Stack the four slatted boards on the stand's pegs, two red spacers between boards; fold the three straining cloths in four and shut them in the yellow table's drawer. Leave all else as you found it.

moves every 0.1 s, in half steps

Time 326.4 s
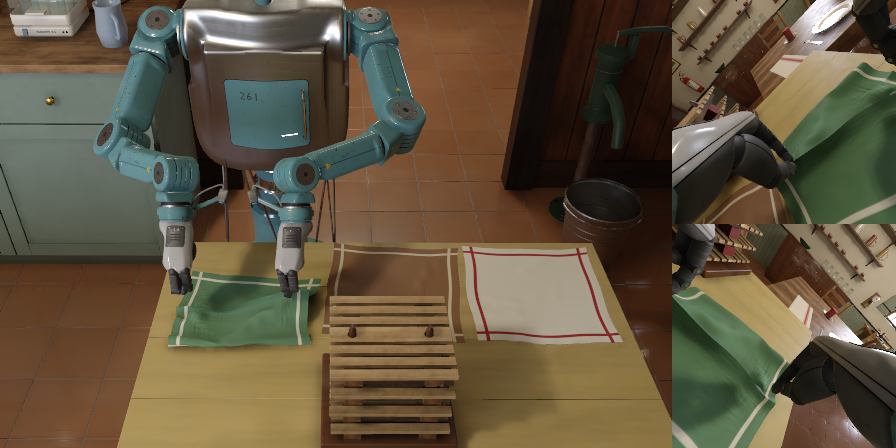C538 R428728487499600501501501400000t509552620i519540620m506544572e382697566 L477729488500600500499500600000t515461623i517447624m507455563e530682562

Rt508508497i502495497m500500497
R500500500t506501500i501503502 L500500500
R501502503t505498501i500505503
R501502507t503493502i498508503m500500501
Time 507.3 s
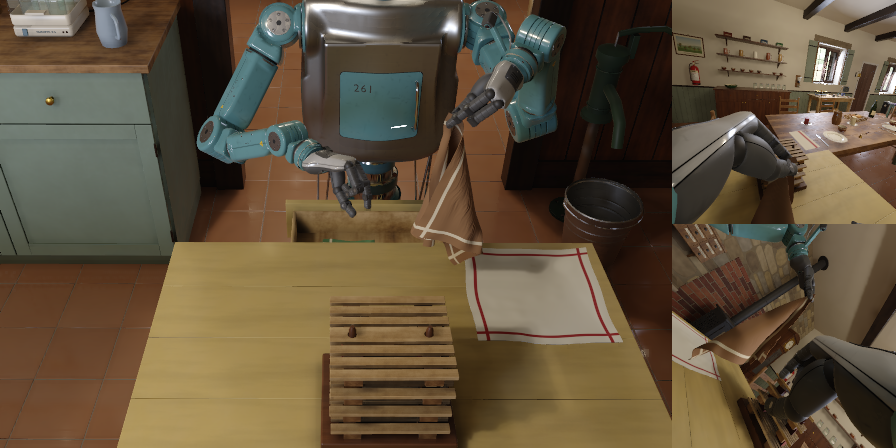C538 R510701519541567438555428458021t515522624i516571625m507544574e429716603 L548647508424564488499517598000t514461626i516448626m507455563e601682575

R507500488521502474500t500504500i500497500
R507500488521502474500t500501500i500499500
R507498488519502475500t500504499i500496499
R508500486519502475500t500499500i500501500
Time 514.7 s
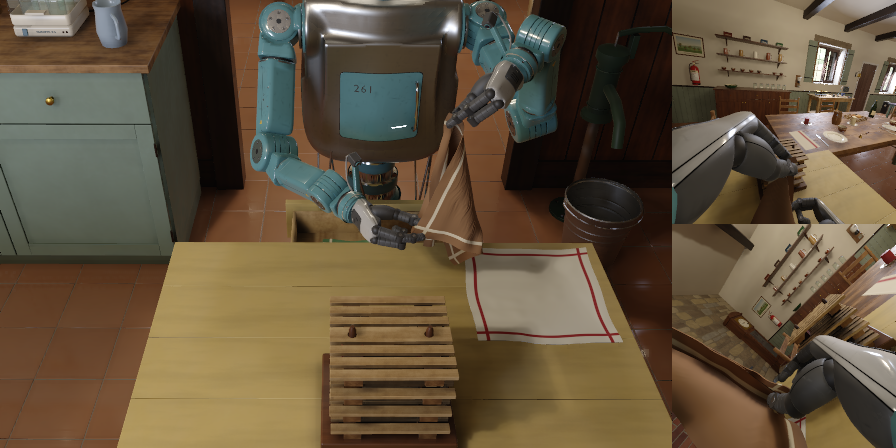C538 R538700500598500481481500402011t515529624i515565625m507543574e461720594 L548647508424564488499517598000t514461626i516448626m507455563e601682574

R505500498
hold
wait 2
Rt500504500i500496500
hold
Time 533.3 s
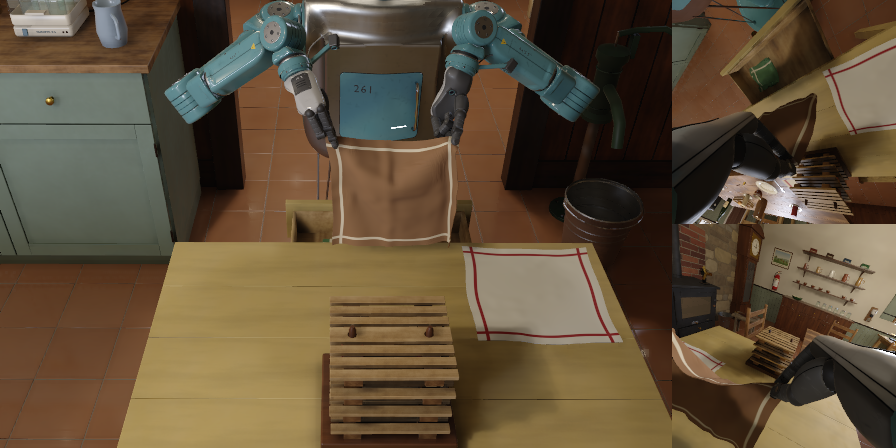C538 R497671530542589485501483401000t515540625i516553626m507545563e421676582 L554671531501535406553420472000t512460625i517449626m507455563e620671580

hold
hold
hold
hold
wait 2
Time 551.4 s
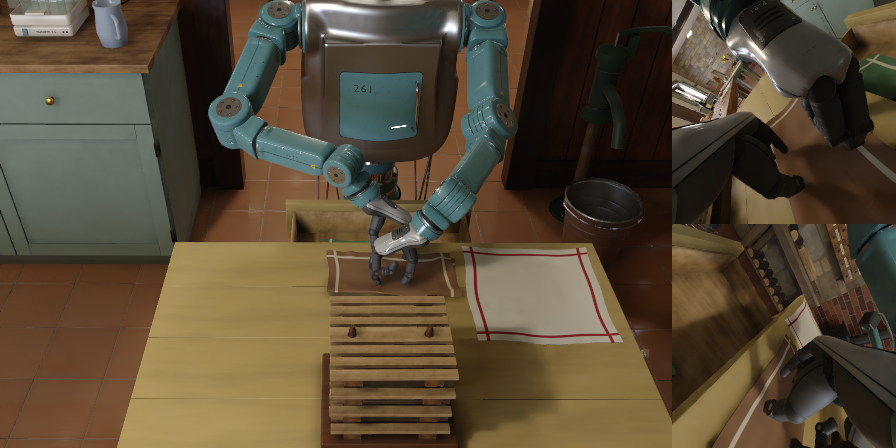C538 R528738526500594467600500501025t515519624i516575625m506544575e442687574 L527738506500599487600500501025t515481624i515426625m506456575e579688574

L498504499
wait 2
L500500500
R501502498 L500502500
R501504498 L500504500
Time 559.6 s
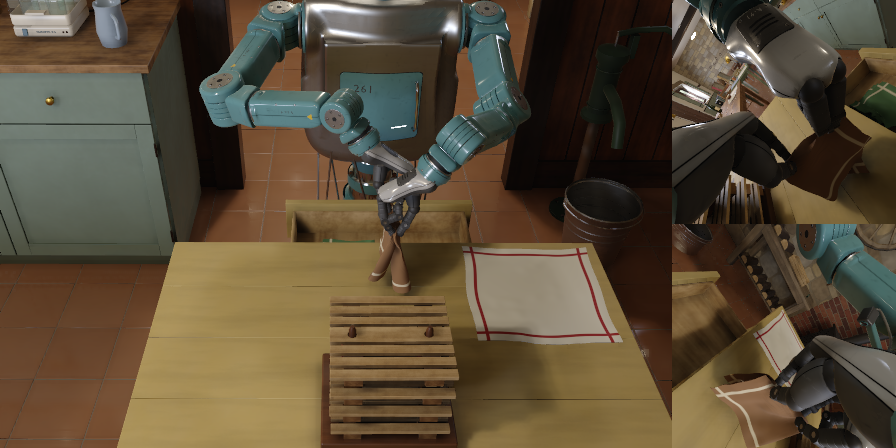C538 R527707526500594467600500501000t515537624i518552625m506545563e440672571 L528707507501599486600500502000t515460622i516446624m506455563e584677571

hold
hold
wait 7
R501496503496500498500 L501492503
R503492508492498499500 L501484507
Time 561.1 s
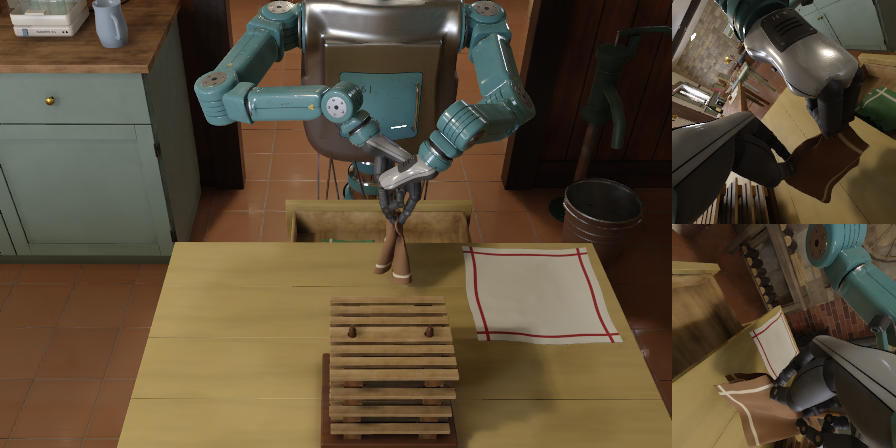C538 R528704528501590456600499502000t516537624i518552625m506545563e437672572 L528701509501599485600499502000t515460622i516446624m506455563e587676571

R503496508478500500500 L504474512497502501500
R502500505478500500500 L503478514497500501500
R502500505478500500500 L503480514
R503502503477500499500 L504482512498500499500e517494501
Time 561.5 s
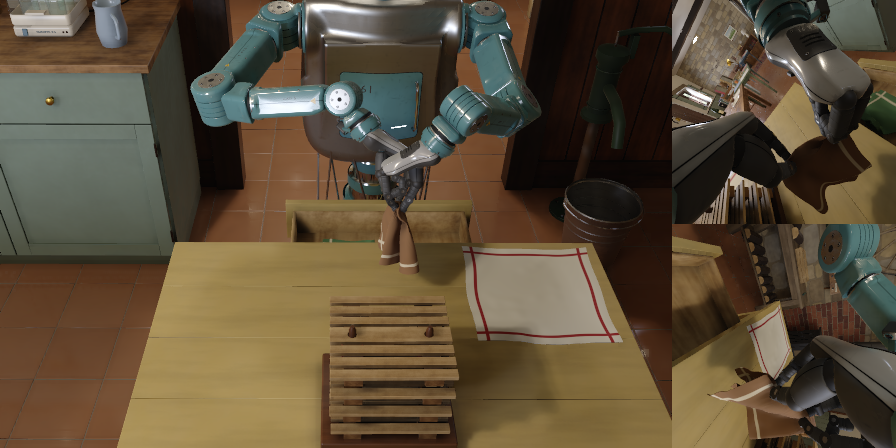C538 R528703529501580440600500502000t516537624i518552625m506545563e435673573 L529695513500598483600500501000t515460622i516446624m506455563e590676571

R503504503477500499500 L502482512496500498500
R503506503476500501500 L502482512496500500500
R504506502476500501500 L503484514496500500500
R504506502477500499500 L503486514
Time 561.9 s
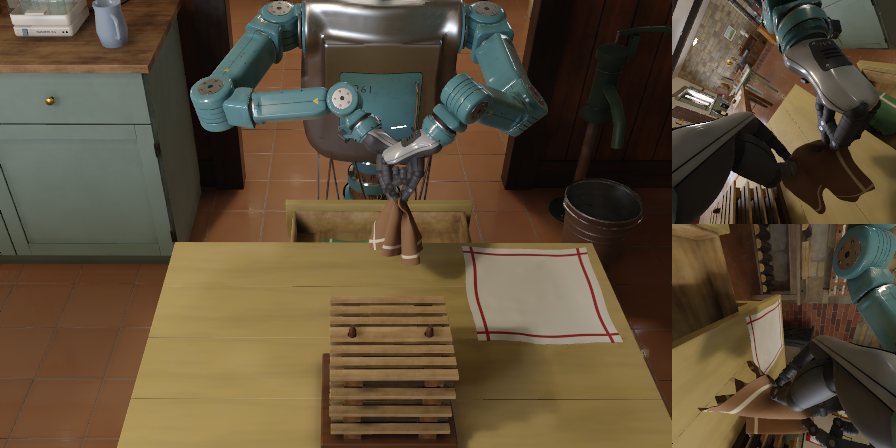C538 R529704529502568427600500502000t515538624i518552625m506545563e434677574 L529692515501598479600500501000t515460622i516446624m506455563e593675571

R504506502477500499500 L504488512497500501500
R504508502478500500500 L504490510496500500500
R504508502483500499500 L503494508
R502506501487500499500 L502496505498500499500
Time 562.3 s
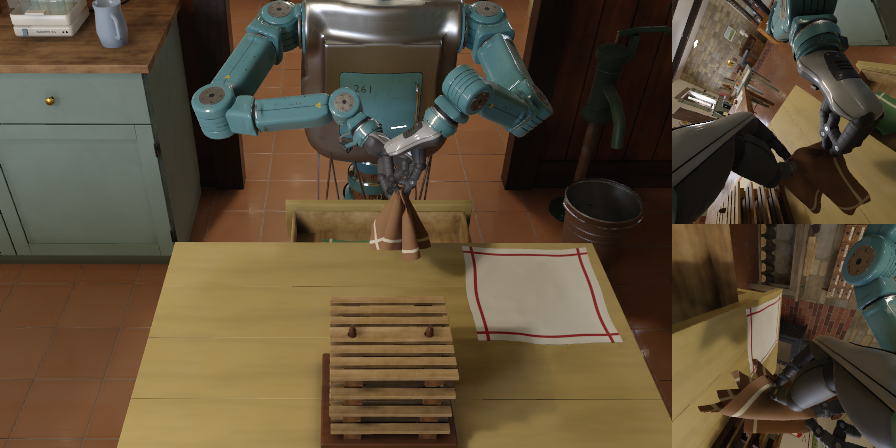C538 R530705529502556417600500502000t515538624i517552625m506545563e434682576 L530690518501597477600500502000t515460622i516446624m506455563e595676572

L501498503
hold
hold
hold
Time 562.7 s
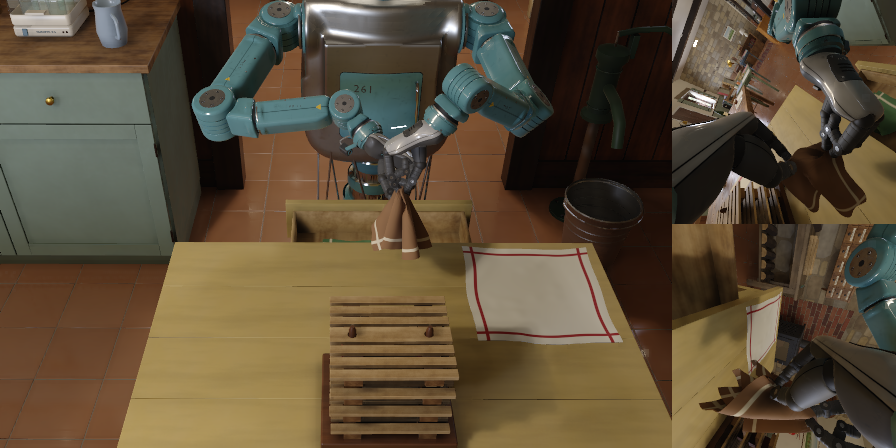C538 R530705529502554416600499502000t515538624i517552625m506545563e434683576 L530689518501597476600500502000t515460622i516446624m506455563e596676572

Rt501509497i501494497m500500502
Rt500492500i498511500m500499504
Rt500480500i498523500m500500508
Rt500476501i498525501m500499509
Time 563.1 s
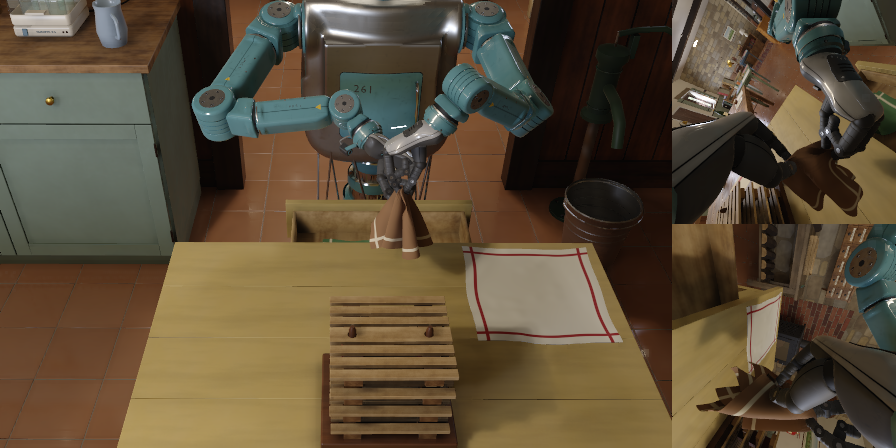C538 R530705529502554416600499502007t516531624i516562625m506544567e434683576 L530689518501597476600500501000t515460622i516446624m506455563e596676572

Rt500484500i499516500
Rm500499504
hold
hold
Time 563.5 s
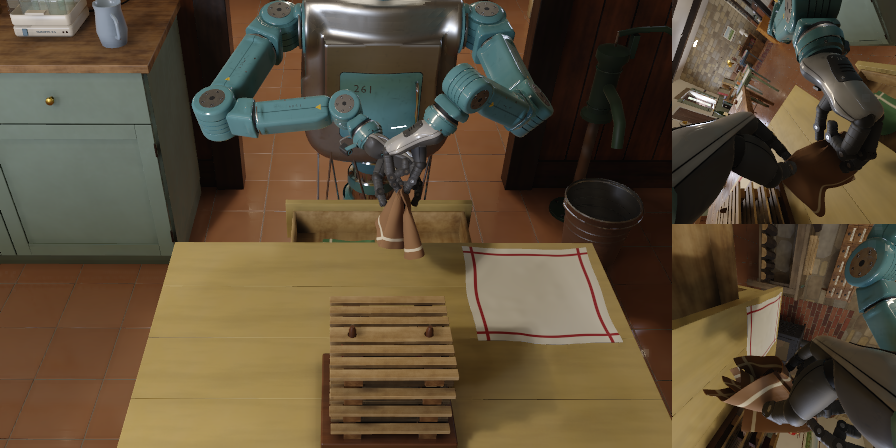C538 R530705529502554416600499502030t515516624i515578625m506543574e434683576 L530689518501597476600500501000t515460622i516446624m506455563e596676572

hold
hold
hold
R500496504t500499500i500501500
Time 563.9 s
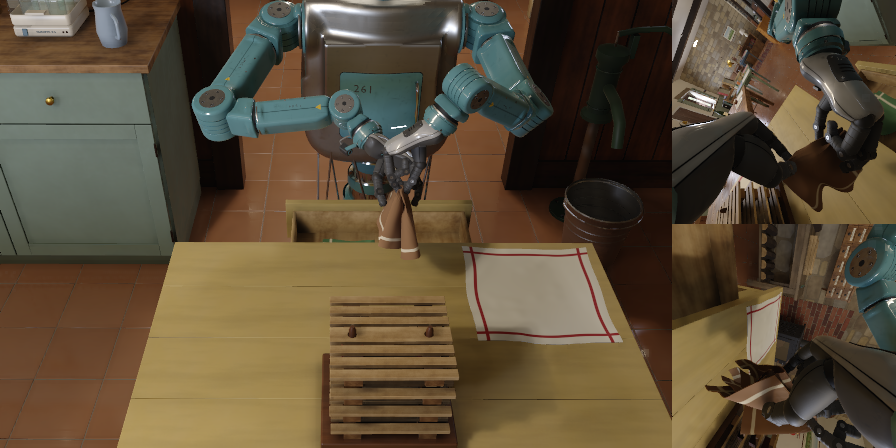C538 R530705529502554416600499502030t515515624i515578625m506543574e434683576 L530689518501597476600500501000t515460622i516446624m506455563e596676572

R499492513t500497500i500503500e498490499 L502498501500502500500
R496486520
R493484523 L502498501500504500500
R492484525t500497500i500503500 L503500499501504498500
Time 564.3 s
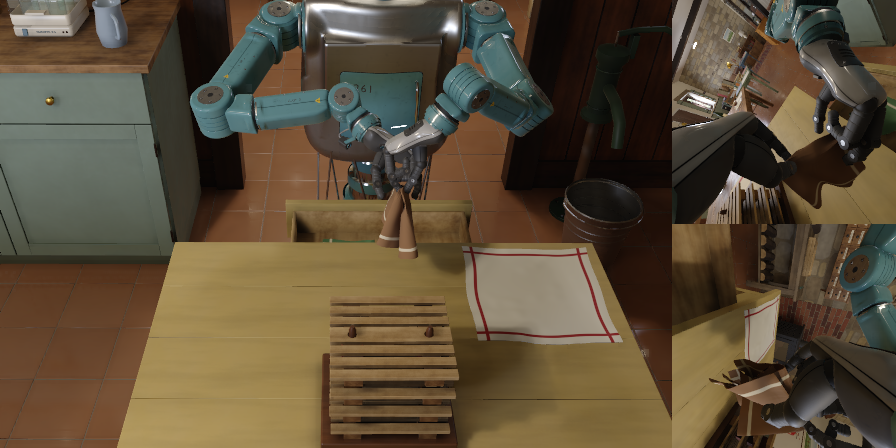C538 R530703532502554416600499502034t515513624i515580625m506543574e433682576 L530689518500597476600500500000t515460622i516446624m506455563e596676572

R491484522 L504498500499506497500
R489488517t500496500i500504500
R486492514t500498500i500502500 L502498501500504500500
R484496508503500499500t500496500i500504500 L503498499501506498500
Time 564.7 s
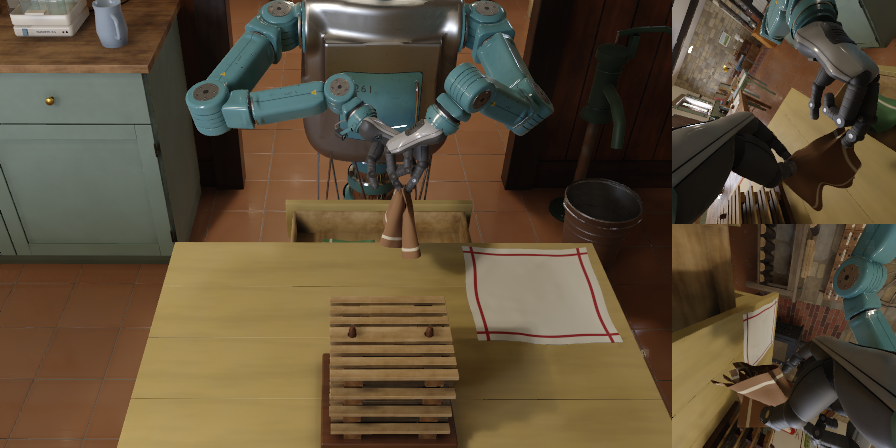C538 R527699537502554416600499502039t515509624i515584625m506543574e430681577 L531689518500597476600499496000t515460622i516446624m506455563e596675572

R479500504504500500500t500499500i500501500 L502498501501508498500
R471502501506500500500t500496500i500504500 L503500503501508498500
R461502499508500501500t500499500i500501500 L502500505501508498500
R452504500511500500500t500496500i500504500 L502498505499508497500
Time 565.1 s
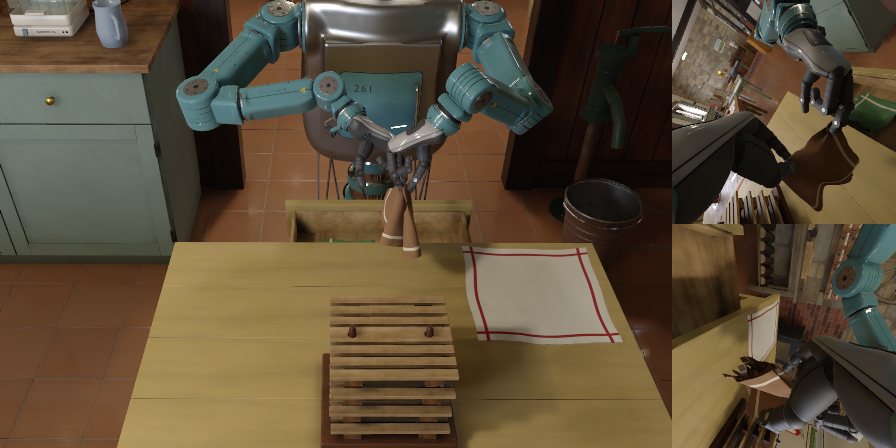C538 R521700538502557418600499502044t515506624i515587625m506543574e424679580 L532689519500597476599497490000t515460622i516446624m506455563e595674572

R448506500513500501500t500498500i500501500 L501498507499508497500
R444506499515500500500t500496500i500503500 L501500509501508498500
R445504497517500501500t500499500i500501500 L502500510501510498500
R445506497517500501500t500497500i500503500 L502500510501510498500
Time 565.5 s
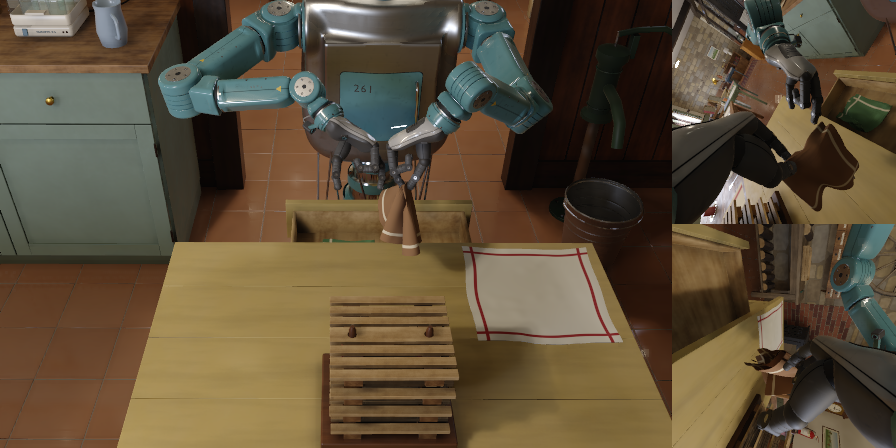C538 R510701538502565424600499502048t515504624i515590625m506543574e414675587 L532688520500597476599496485000t515460622i516446624m506455563e595674571

R449506498517500501500t500499500i500501500 L501498509501510498500
R456504497517500501500t500497500i500503500 L501498509502510496500
R463504495517500501500t500499500i500501500 L502500512500510496500
R473506497517502501500t500498500i500502500e487480510 L502500512499510497500
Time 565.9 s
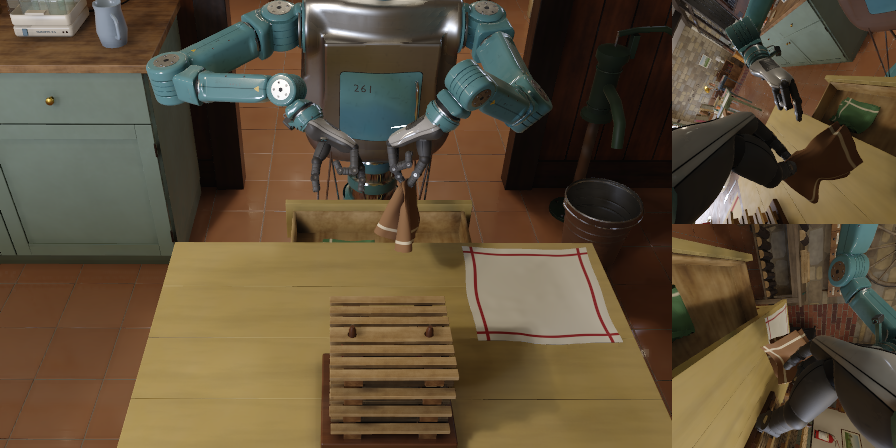C538 R499703537502575434600499502051t515501624i515592625m506543574e407671593 L532688522501597476597493476000t515460622i516446624m506455563e595673571

R479504498516502502500 L501500509501510498500e506492500
R483504495516502502500t500498500i500502500 L501500507501510498500e509486499
R483504495515504500500 L502498510501510498500
R485504494515506500500 L502500510501510498500
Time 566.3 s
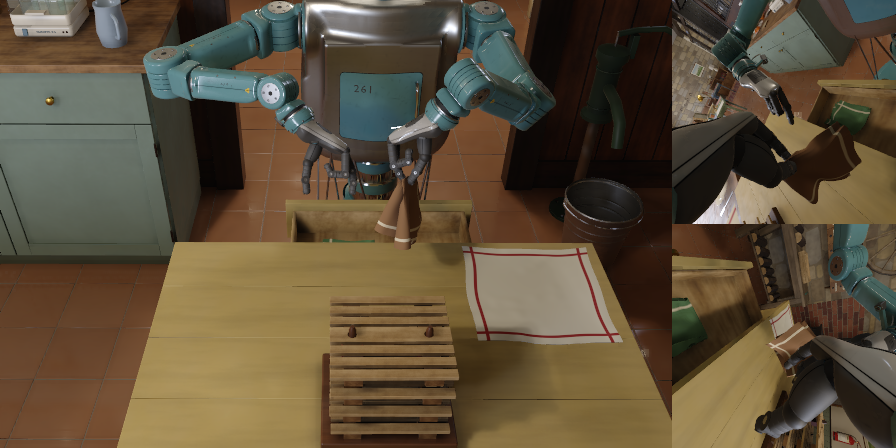C538 R495704537500582443600500500054t515500624i515594625m506543574e406668593 L533688525500597476595492469000t516460622i516445624m506455563e596672571

R487502490516506498500t500499500i500501500 L501500509499510497500
R489502491518506499500 L500500511500512496500
R487502490518508499500 L502498512500512496500
R488502488518510499500 L502498512501510498500
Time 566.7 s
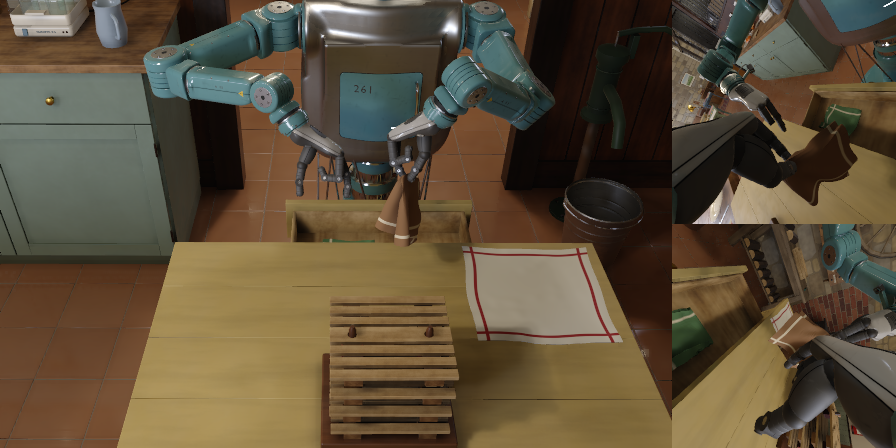C538 R492705536499589454600499495055t515499624i515595625m506543574e407667593 L533688527501597476591489461000t516460622i516445624m506455563e595671571

R490502487518510499500t500499500 L502500512501512498500
R491502485516510498500 L502500512500512496500e504490502
R491504485518512499500 L500500511500512496500e506488502
R492504484519514497500 L502500512499512497500e506488500
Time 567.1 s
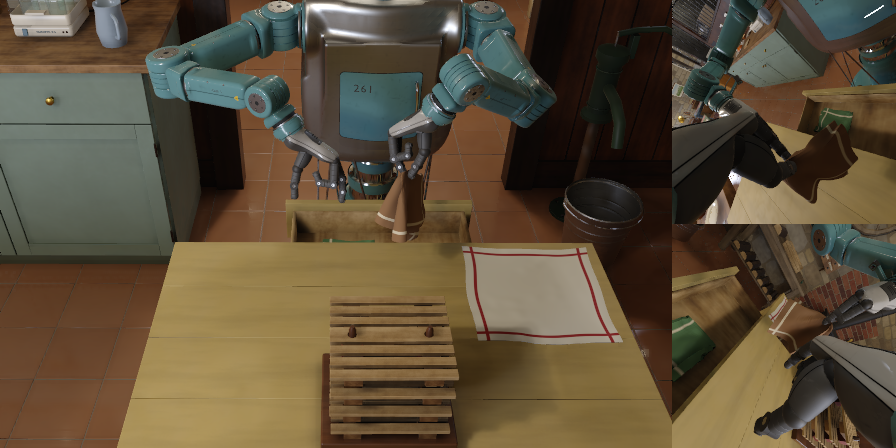C538 R489706533497594467599499487056t515498624i515595625m506543574e409667591 L533688529501597475587487453000t516460622i516445624m506455563e596670571

R494502482519514497500i500501500 L502500512499512497500e506490500
R494502482518514499500 L501500513499512497500e503492499
R494502482518514499500 L501500513502514496500
R497502481519514497500 L501500513502514496500
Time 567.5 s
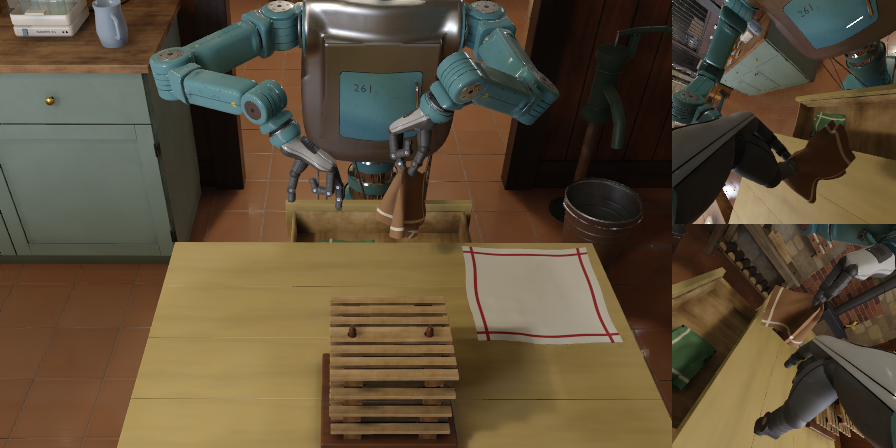C538 R488706530496598481597500476057t515498624i515596625m506543574e412666588 L534688532501597475582485445000t516460622i516445624m506455563e596668571

R497502481519514497500 L500500511499512497500
R499502487514512497500 L501500509499508497500
R499500491509508499500 L500500506501506498500
hold
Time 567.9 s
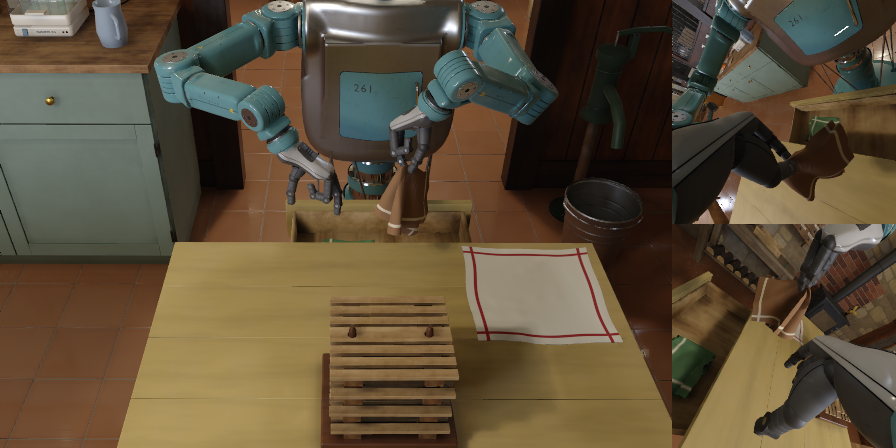C538 R488707527496600492595501468057t515498624i515596625m506543574e414666585 L534688534501597475578484439000t516460622i516445624m506455563e596668571

L499500502
R500502500
hold
hold
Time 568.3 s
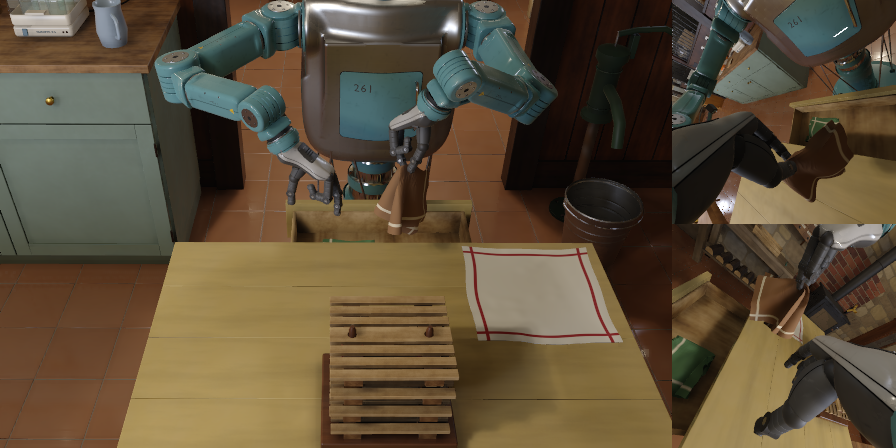C538 R488707527496600493595501468057t515498624i515596625m506543574e415666585 L534688534501597475577484439000t516460622i516445624m506455563e596668571

hold
hold
hold
hold
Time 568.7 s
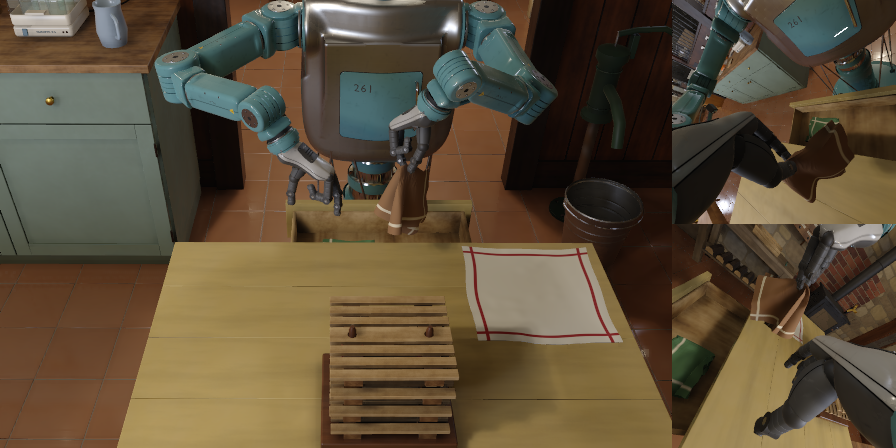C538 R488707527496600493595501468057t515498624i515596625m506543574e415666585 L534688534501597475577484439000t516460622i516445624m506455563e596668571

hold
hold
hold
hold
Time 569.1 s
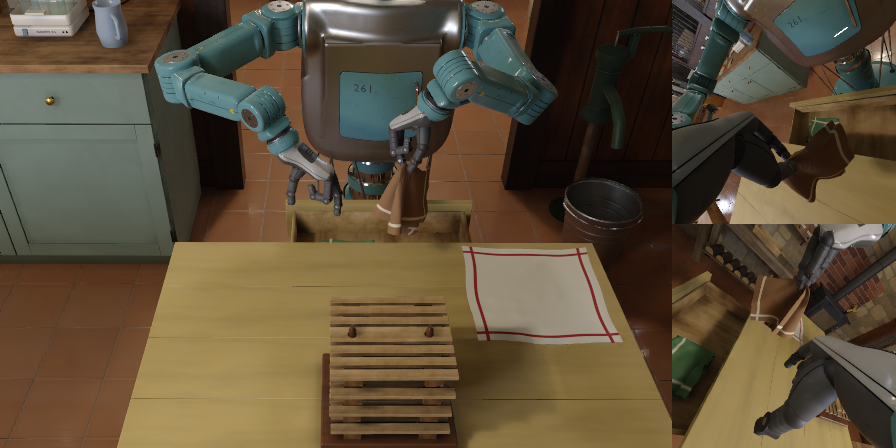C538 R488707527496600492595501468057t515498624i515596625m506543574e415666585 L534688534501597475578484439000t516460622i516445624m506455563e596668571

hold
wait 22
R501500492506502496500t500499500i500501500
R501500483512504492500t500498500
R502500475518508488500t500498500i500502500
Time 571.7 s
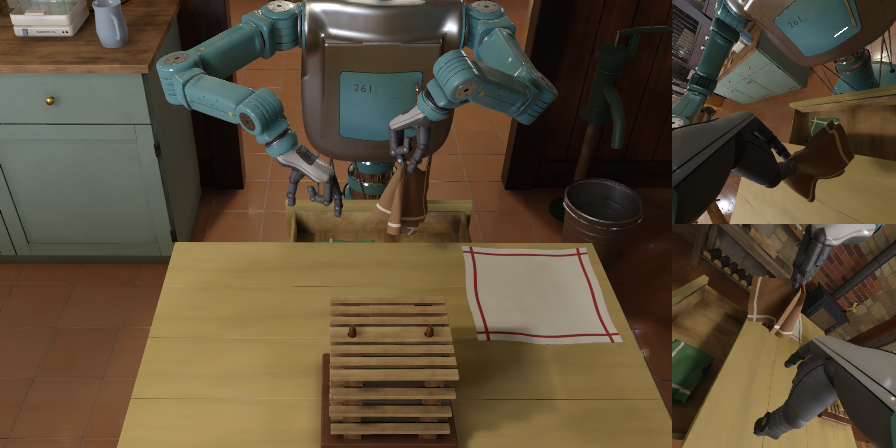C538 R488707526498600496594500467058t515497624i515597625m506543574e416667584 L534688534501597475577484439000t516460622i516445624m506455563e596668571

R504500469523510486500
R507500468524510484500t500498500i500502500
R509500469524510484500
R510502472524510484500t500497500i500502500
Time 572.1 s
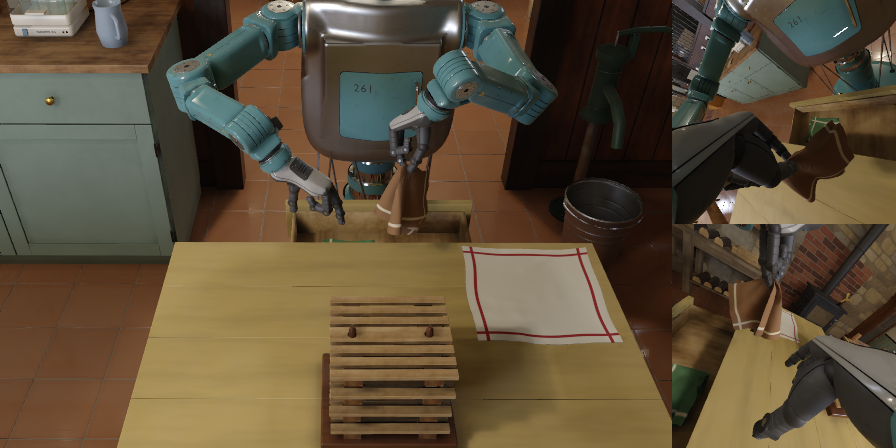C538 R489707519511598515591496459062t515494624i515599625m506543574e423669579 L534688534501597475577484439000t516460622i516445624m506455563e596668571

R511502474524512484500t500499500
R514502477524512484500t500498500i500502500
R515502480524510484500
R516502483524510484500t500498500i500501500
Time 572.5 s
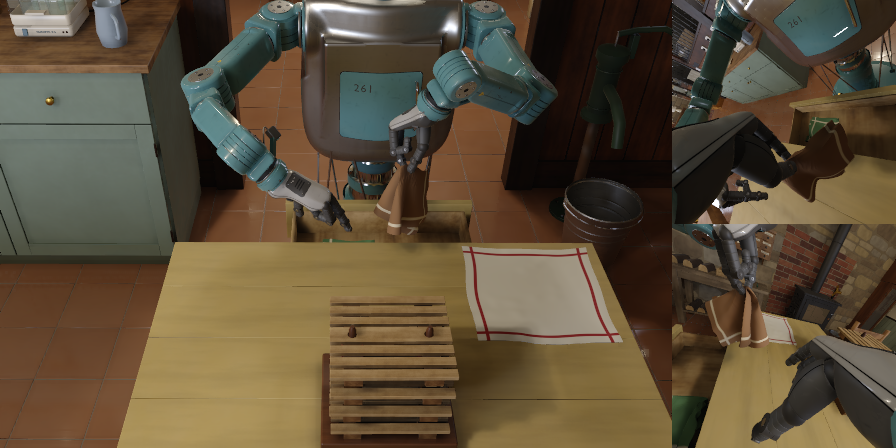C538 R492707515523593529587494451065t515492624i515602625m506543574e432671575 L534688534501597475577484439000t516460622i516445624m506455563e596668571

R516502487524510484500i500501500
R517502490524512484500t500499500
R518504492526512485500t500499500i500502500
R521504496526510485500
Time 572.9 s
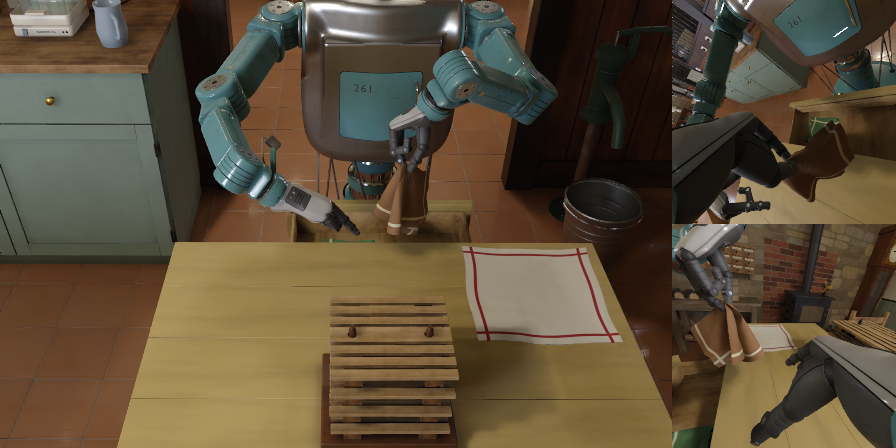C538 R497707513539580545581493442067t515490624i515602625m506543574e440674572 L534688534501597475577484439000t516460622i516445624m506455563e596668571

R522502498525510482500t500498499
R526502500524510484500
R530502501524512484500t500501500i500499500
R533502503524512484500t500499500i500501500
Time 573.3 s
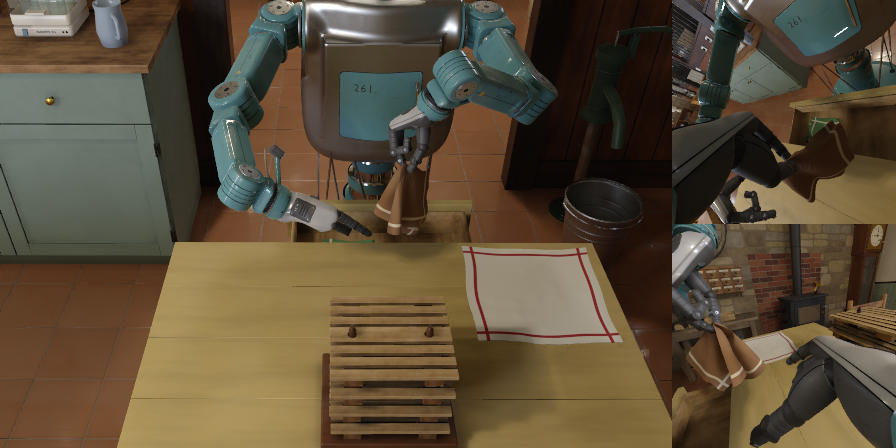C538 R502707513550567554577494436069t515489623i515604624m506543574e445677571 L534688534501597475577484439000t516460622i516445624m506455563e596668571

R535502504524510484500t500502501i500499501
R538502507526510485500t500498500i500502500
R537502509524510484500e498520504
R528502510518508488500
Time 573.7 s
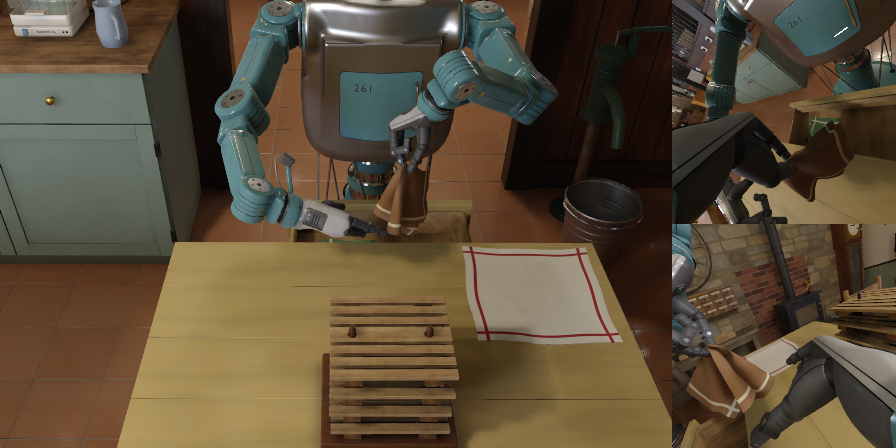C538 R512706515563547561570499429071t515488623i515604624m506543574e448681571 L534688534501597475578484439000t516460622i516445624m506455563e596668571

R519502506512506492500
hold
R504500502
hold
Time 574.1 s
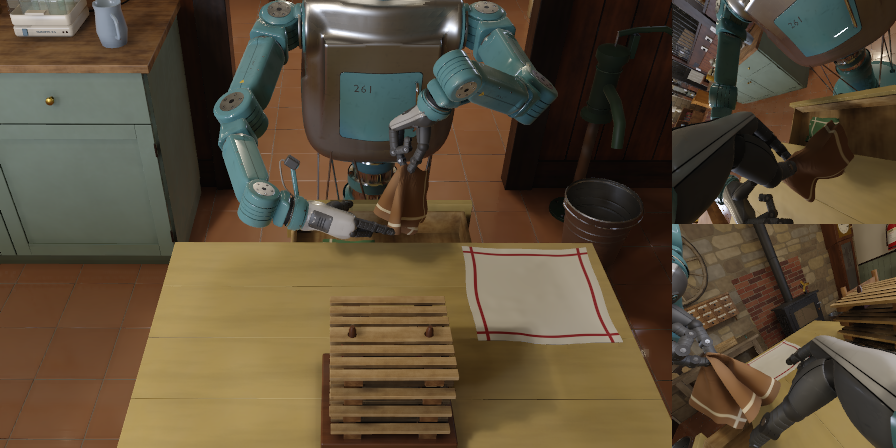C538 R515706516566542562568500427071t515488623i515604624m506543574e447683572 L534688534501597475577484439000t516460622i516445624m506455563e596668571

hold
R503502503
R509504510
R515506515
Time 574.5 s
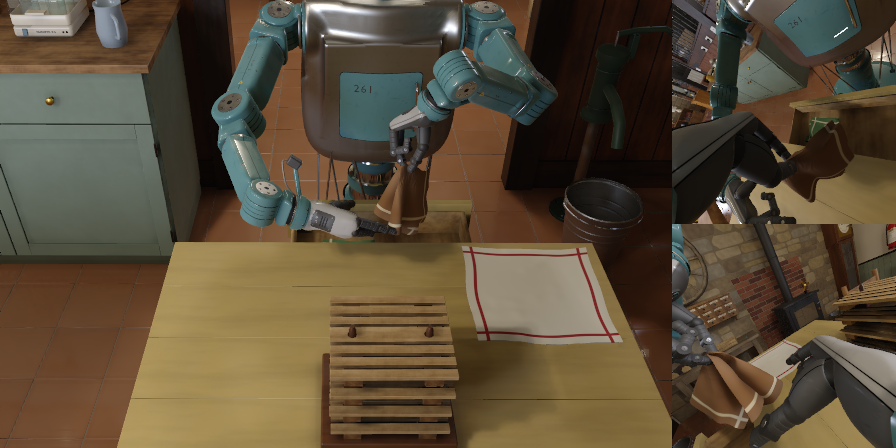C538 R516707518566542562568500427071t515488623i515604624m506543574e446684572 L534688534501597475577484439000t516460622i516445624m506455563e596668571

R518508518
R522508520
R522508520
R522508520
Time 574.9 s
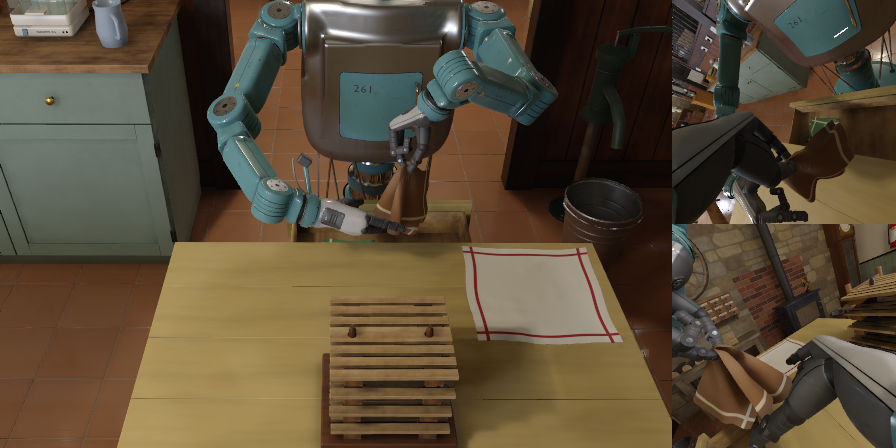C538 R520708521566542562568500427071t515488623i515604624m506543574e443686574 L534688534501597475577484439000t516460622i516445624m506455563e596668571

R522508520
R520508519
R518508518
R514506514
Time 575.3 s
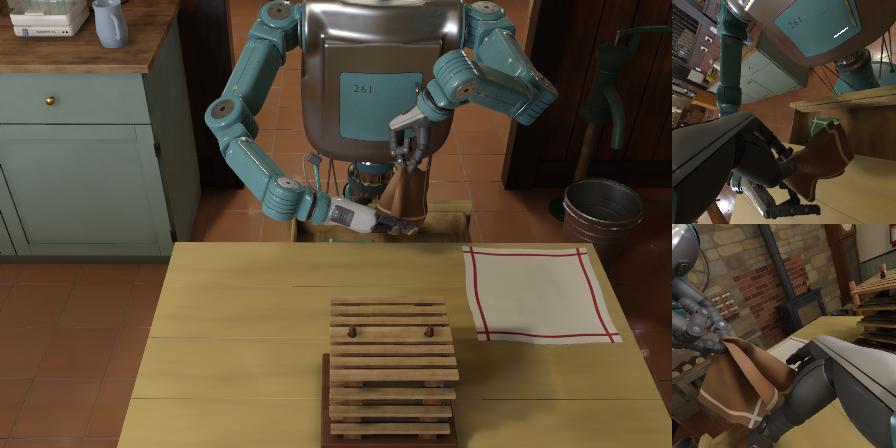C538 R525710526566542562568500427071t515488623i515604624m506543574e441689575 L534688534501597475577484439000t516460622i516445624m506455563e596668571

R509504510
R505502504
hold
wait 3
Rt500508501i500496501
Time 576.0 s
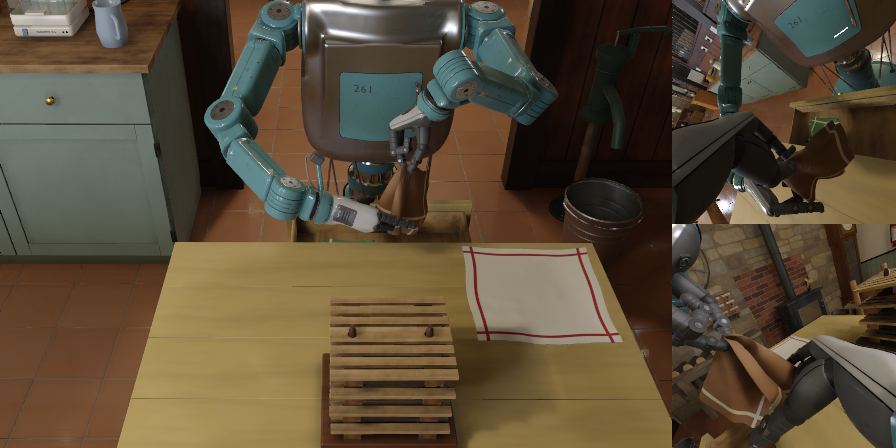C538 R526711527566542562568500427071t515488623i515604624m506543574e441689576 L534688534501597475577484439000t516460622i516445624m506455563e596668571

Rt500514501i500490501
Rt500516501i500488501
Rt500513500
Rt500513500i500492499
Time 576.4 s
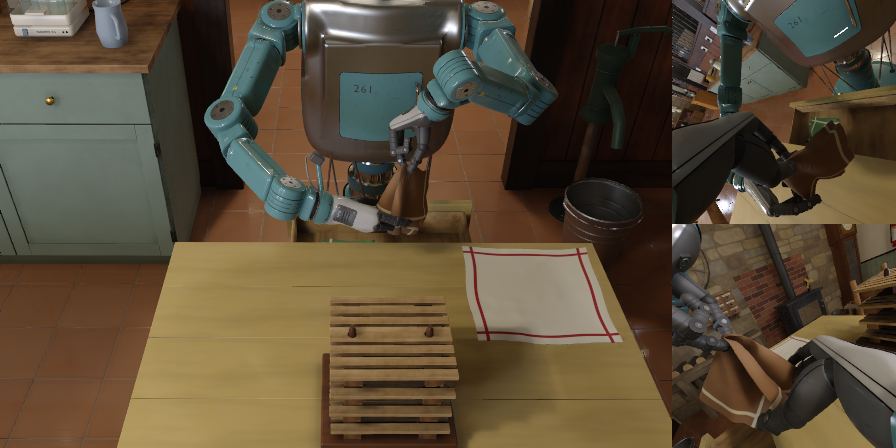C538 R526711527566542562568500427048t515504624i515591626m506543574e441689576 L534688534501597475577484439000t516460622i516445624m506455563e596668571

Rt500507500i500491499
Rt500506500i500491500
Rt501509500m500500499
Rt501516498i501489499m500500497
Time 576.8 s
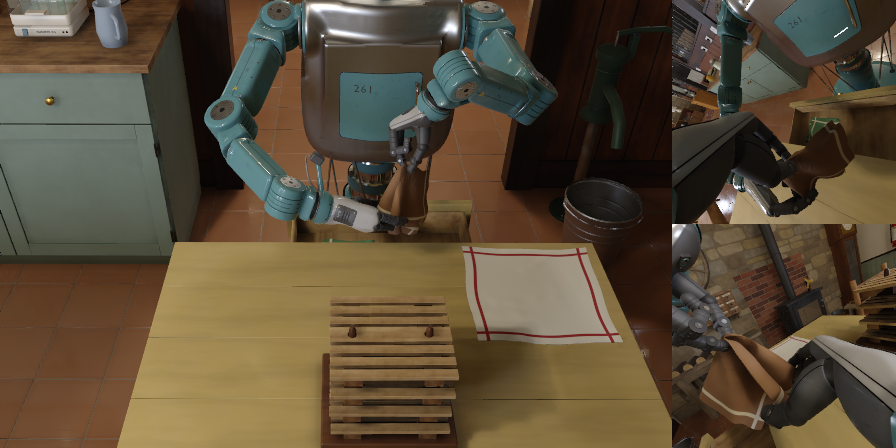C538 R526711527566542562568500427033t515514624i515581626m506543574e441689576 L534688534501597475577484439000t516460622i516445624m506455563e596668571

Rt501521497i501484498
Rt501518497i502484498m500500497
Rt501515497i502487497m500500497
Rt501511498i501490498m500500497
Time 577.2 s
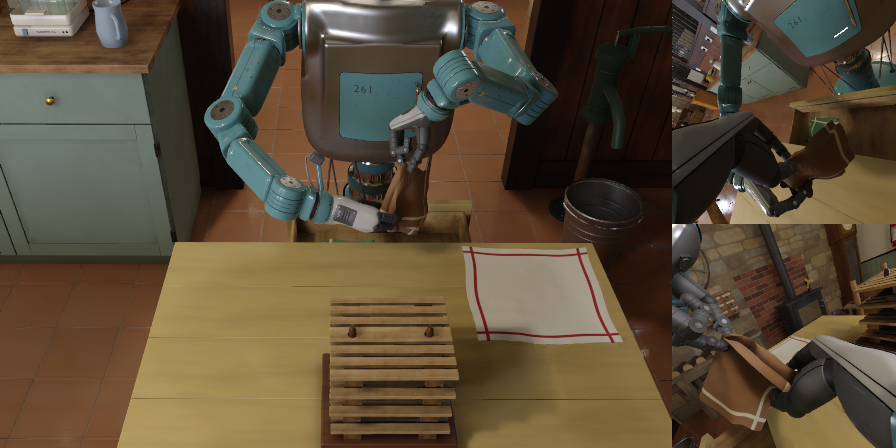C538 R526711527566542562568500427002t516536621i517563623m506543570e441689576 L534688534501597475577484439000t516460622i516445624m506455563e596668571

Rt500509498i500492498m500500497
Rt500507499i500494499m500500497
Rt500506499i501493499m500500497
Rt500507498i501493498m500500497
